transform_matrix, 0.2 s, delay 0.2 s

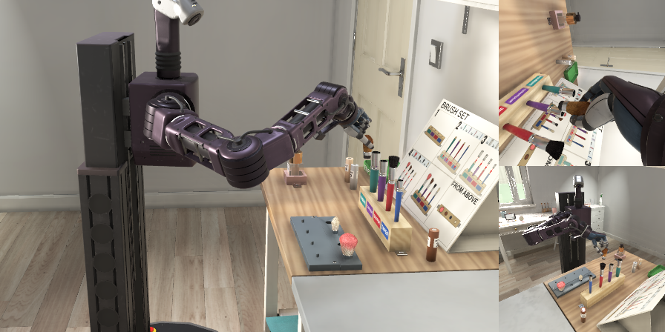R 554 -117 214, 71 9 -70, -12 99 0, 13, tips 13 21 104, 12 56 105, 5 37 55, -8 34 49, -18 35 44. Base. Camera 351 -1564 637, -5 95 -32, 100 6 1
matrix: -0.695 -0.122 0.709 0.554 -0.084 0.993 0.088 -0.117 -0.714 0.002 -0.700 0.214; gripper: 0.013; thumb: 0.013 0.021 0.104; index: 0.012 0.056 0.105; middle: 0.005 0.037 0.055; ring: -0.008 0.034 0.049; little: -0.018 0.035 0.044
base: 0.000 0.000 0.000

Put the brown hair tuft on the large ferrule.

matrix: -0.690 -0.117 0.714 0.595 -0.082 0.993 0.084 -0.104 -0.719 -0.001 -0.695 0.214; gripper: 0.000; thumb: 0.014 0.030 0.103; index: 0.013 0.049 0.103; ring: -0.009 0.035 0.048; little: -0.018 0.034 0.044
